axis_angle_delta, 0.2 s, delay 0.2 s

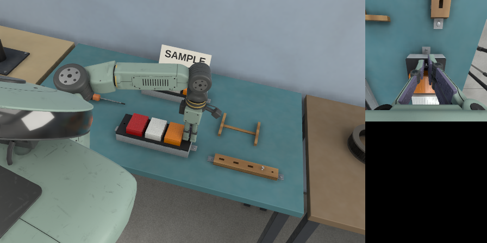R 683 -104 64, 0 0 -100, -98 -20 0, 8. Base. Camera -64 -344 894, 67 25 -70, 43 -90 10

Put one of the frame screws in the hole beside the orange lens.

position: 0.0 0.0 -0.5; rotation: -0.72 -0.58 0.38 0.1; gripper: 0.7
base: 0.0 0.0 0.0
